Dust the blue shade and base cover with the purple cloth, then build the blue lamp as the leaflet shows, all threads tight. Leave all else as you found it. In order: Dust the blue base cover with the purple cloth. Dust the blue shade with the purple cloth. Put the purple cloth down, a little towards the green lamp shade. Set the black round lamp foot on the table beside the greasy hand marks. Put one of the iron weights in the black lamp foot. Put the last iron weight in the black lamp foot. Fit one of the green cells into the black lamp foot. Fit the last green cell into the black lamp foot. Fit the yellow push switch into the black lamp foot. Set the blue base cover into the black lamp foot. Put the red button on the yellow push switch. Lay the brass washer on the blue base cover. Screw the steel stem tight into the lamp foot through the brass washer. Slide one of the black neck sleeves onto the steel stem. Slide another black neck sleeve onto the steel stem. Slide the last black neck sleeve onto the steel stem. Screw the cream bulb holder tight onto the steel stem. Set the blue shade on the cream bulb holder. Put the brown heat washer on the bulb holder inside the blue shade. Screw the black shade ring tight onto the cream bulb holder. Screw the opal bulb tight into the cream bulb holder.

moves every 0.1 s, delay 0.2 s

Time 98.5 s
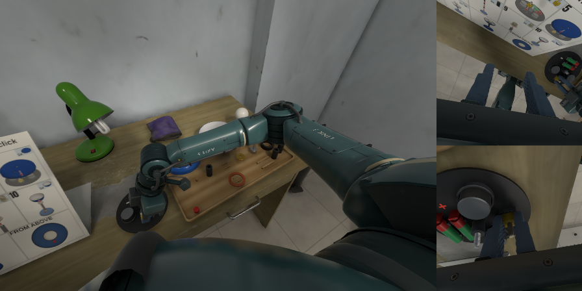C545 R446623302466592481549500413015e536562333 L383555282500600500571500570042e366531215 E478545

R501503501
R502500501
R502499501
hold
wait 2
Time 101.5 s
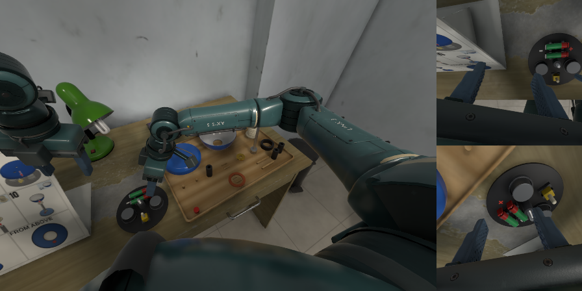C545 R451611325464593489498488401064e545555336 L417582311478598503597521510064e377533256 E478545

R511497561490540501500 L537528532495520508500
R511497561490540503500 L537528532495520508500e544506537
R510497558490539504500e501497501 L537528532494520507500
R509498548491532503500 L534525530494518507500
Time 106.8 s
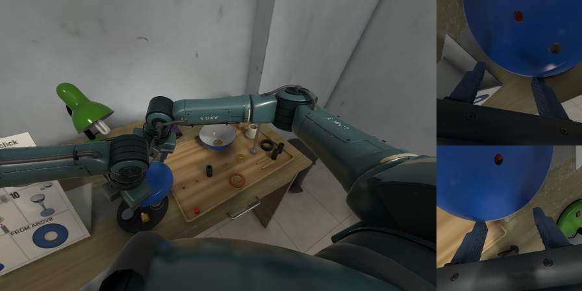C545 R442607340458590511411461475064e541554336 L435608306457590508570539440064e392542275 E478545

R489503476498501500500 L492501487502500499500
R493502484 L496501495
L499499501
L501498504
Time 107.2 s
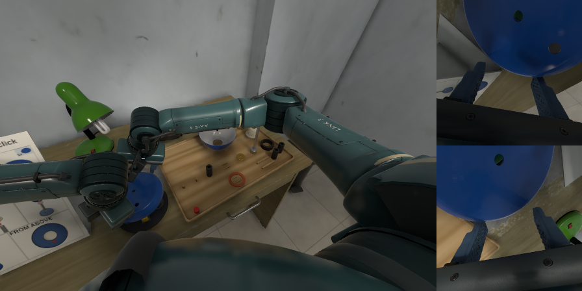C545 R437607331458590512411462476064e535554335 L430608297457590509569539439064e385541268 E478545

hold
R499501494497500501500 L501499505
R499505493497501502500 L501503506502500501500
R499509493497502502500 L502507507502501501500
R499511492497501502500 L502509507
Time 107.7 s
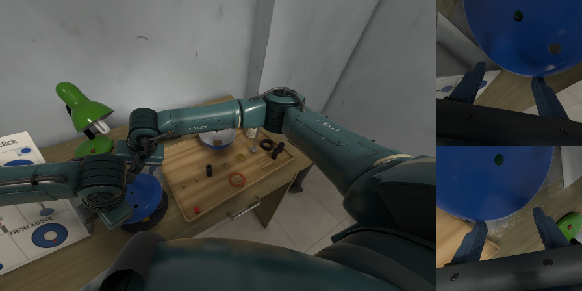C545 R437607330458590512411461476064e534555334 L429608297457590509569539439064e384541267 E478545

R498512492 L501510507503500500500
R498512492 L501510507
R497511492 L502509506
L502505506503499499500
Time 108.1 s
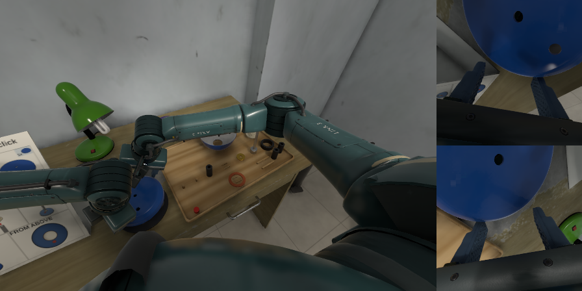C545 R438612330457589512411460478065e536558334 L429612297455589508567539437065e385543268 E478545

R497502492 L501500506
hold
hold
R498503492496500501500 L502499506502499499500
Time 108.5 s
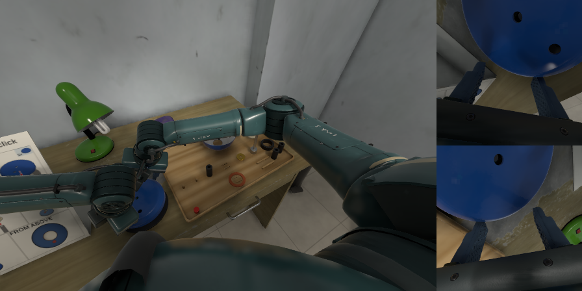C545 R437615330457589512411460478064e535559334 L430615297455589508567539437065e386545269 E478545

R499505492 L502501507
R499505492496501501500 L502502507502499499500
R497505492 L502503506
hold
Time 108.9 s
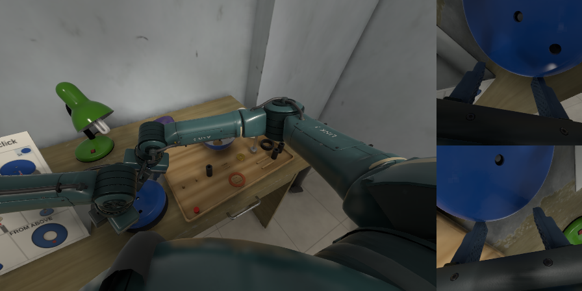C545 R438616330456589511411459478065e536560334 L430616297455589507567538437065e386545269 E478545

R497501492
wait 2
R497503492 L501502506
R497506492e498502499 L501505507
R497505492e499499500
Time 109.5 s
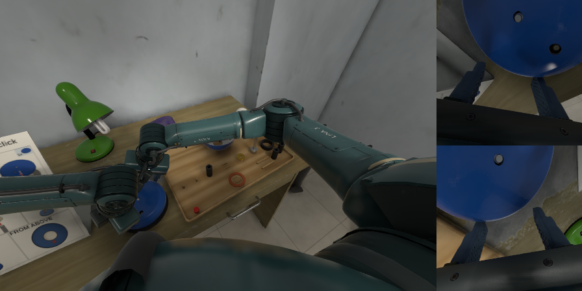C545 R438617330457589511411459479065e536561333 L430617297456589506567538436065e386546269 E478545

Re498499500
hold
hold
R497501492 L501500507
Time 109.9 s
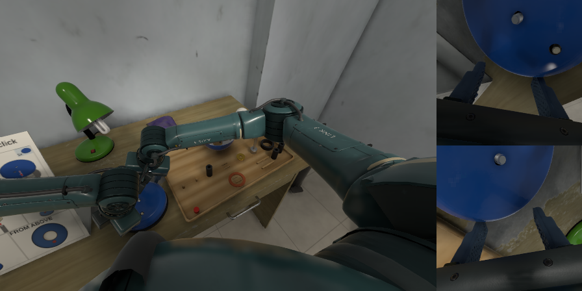C545 R438619330457589511411459479065e535560333 L430619297456589506567538436065e386547269 E478545

R497504492 L501502507
R497505492 L501504507
R497504492 L502503507
R497503492 L502501507
hold
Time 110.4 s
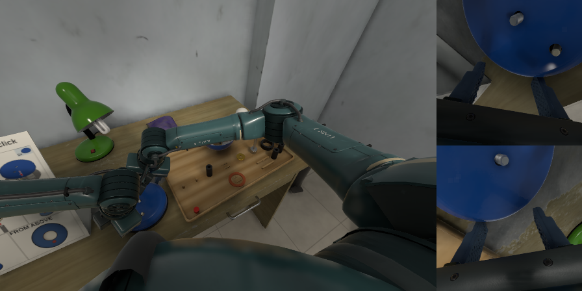C545 R438620330457589511411459479065e535561333 L430620297456589506567538436065e386548269 E478545

hold
R498501496 L500499503
R499501500 L499499498
R500501504 L498499495
R502499508 L498498492
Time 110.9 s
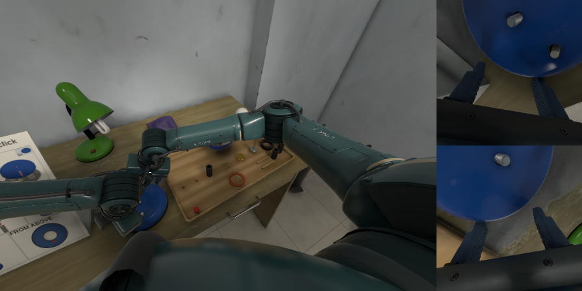C545 R438621330456589510411459479064e535561333 L430621297456589507567538437064e386548269 E478545

R502490507 L499491493
R501481504 L499482496e497487498
R500478501 L500478498
R500479501 L500479499
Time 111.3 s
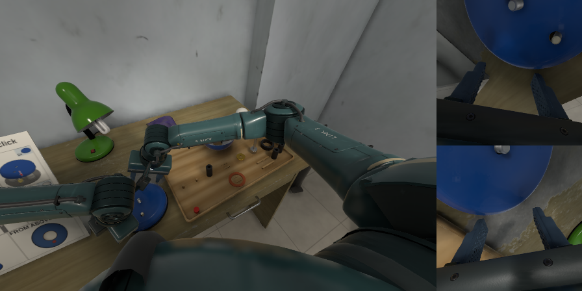C545 R438619333456589509411458480064e537561333 L429619294456589508568539438064e385548267 E478545

R500487501 L500487500
hold
hold
R510500494500497497464 L494492498500500498500
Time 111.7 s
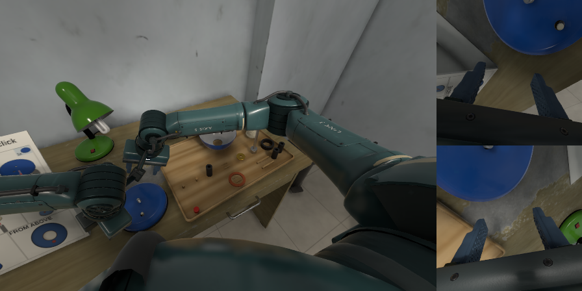C545 R438611333456589509411458480064e537557335 L429610294456589509568539438064e384542266 E478545

R522499488501495493500 L486483496500500496500
R533498482502493490500 L477473494499500494500
R541498477501491487500 L470465492498499492500
R545497474500489485500 L466461491498499490500
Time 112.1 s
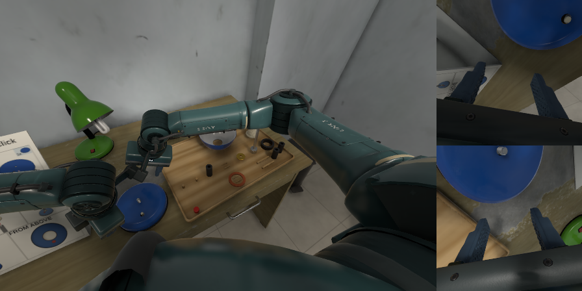C545 R443611331460591507410463476053e539555335 L426607293459591509569537438064e380540262 E478545

R546497474500489485500 L465460490498499490500
R547497474500489485500e513487502 L466460490498499491500
R547497474499489485500e513486502 L466459491498499491500
R540497477499490487500 L465459491498499490500
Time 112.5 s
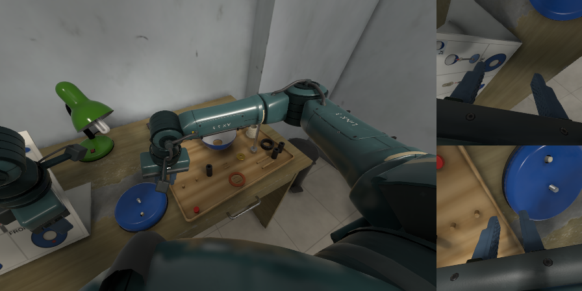C545 R462609320478598504409481462028e546551337 L411590289472596505574525438064e369533238 E478545

R532498482499492490500 L465460491498499490500
R522498488498495493500 L465459491498499491500
R512499493499497496500 L468462491498499492500
R505500497 L475470493499499493500
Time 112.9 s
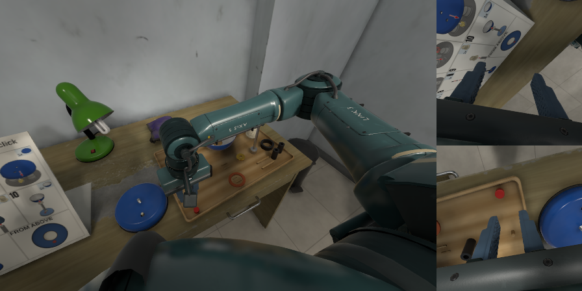C545 R480608310496600501414497449028e551547337 L396572285487599503578511439064e367531219 E478545

L482478495499500495500
R500500500500500499500 L489486497499500497500
L493492498
L496497499
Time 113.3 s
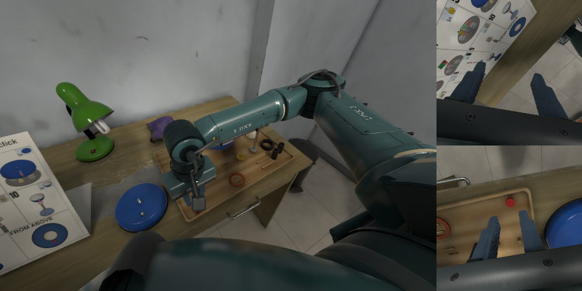C545 R483608308500600500416500446028e552546337 L385558282499600501579501439064e367530214 E478545

L499499500
hold
hold
R500512500499500500500
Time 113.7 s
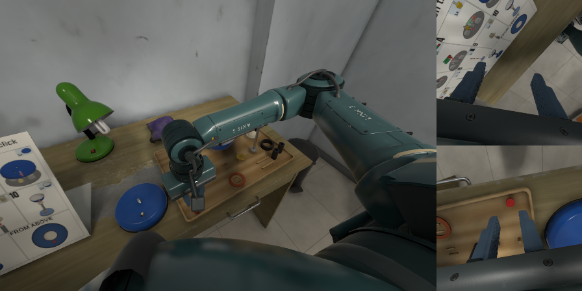C545 R483608308500600500416501446028e551546337 L383556282500600500580500440064e367530214 E478545

R499523500
R499527500
R499525500500500501500
R500521500
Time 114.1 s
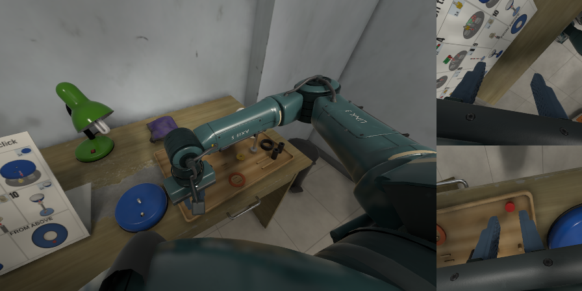C545 R483615308501600500416500446028e551549337 L383556282500600500580500440064e367530214 E478545

R500518500
R500513500
R500510500
R500506500
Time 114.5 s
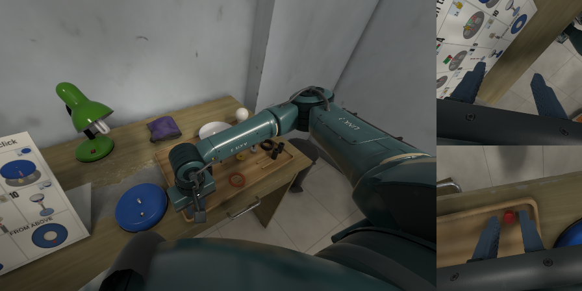C545 R483624308500600499416500446028e551554336 L383556282500600500580500440064e367530214 E478545

hold
hold
R500500500500500500472
hold
hold
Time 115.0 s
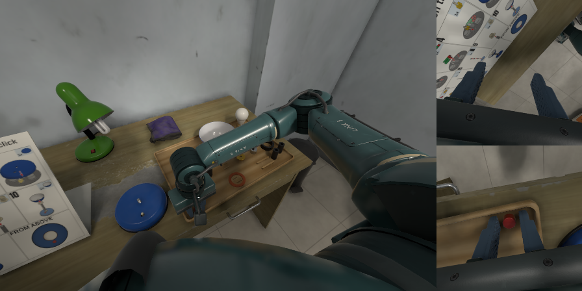C545 R483626308500600499416500446028e551556336 L383556282500600500580500440064e367530214 E478545

hold
hold
hold
R500487500
R497475499
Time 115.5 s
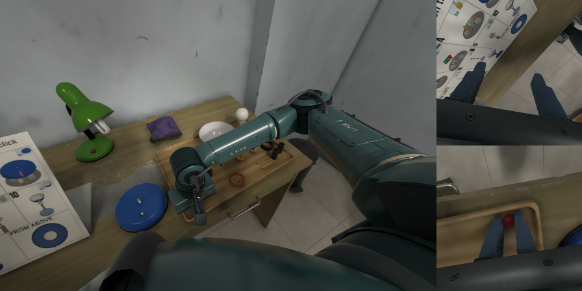C545 R483626308500600499416500446016e551556336 L383556282500600500580500440064e367530214 E478545

R482475497
R465478494e463488500
R455480493
R451482492
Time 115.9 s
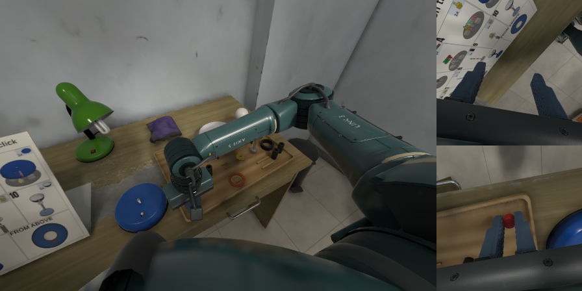C545 R479618307500600499416499446016e548552336 L383556282499600500580501440064e367530214 E478545

R451483492
R452484492
R462490494
R476499496
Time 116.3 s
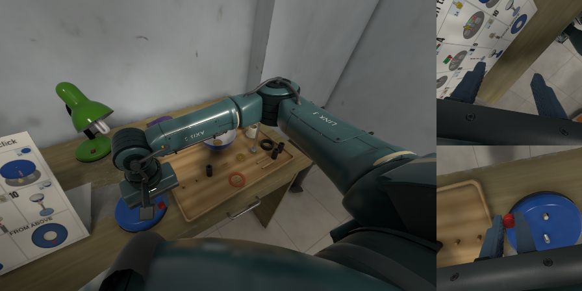C545 R458609304500600499416500446016e527548334 L383556282500600500580500440064e367530214 E478545

R488507498
R497512500501500500500
R500508500
hold
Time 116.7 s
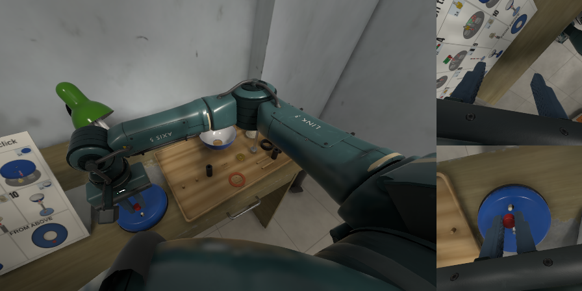C545 R446608302500600499416500446016e516548329 L383556282500600500580500440064e367530214 E478545

hold
hold
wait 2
R500507501
R500514501
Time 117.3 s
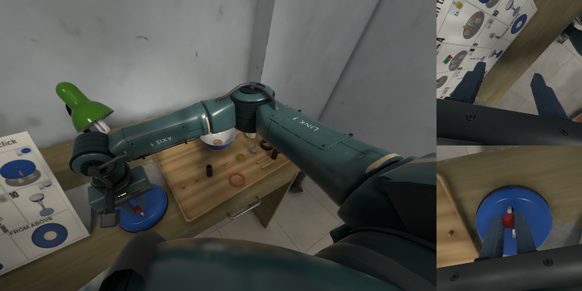C545 R446610302500600500416500446016e516549329 L383556282500600500580500440064e367530214 E478545

R500513500
R500510500500500501500
R500508500
R500506500
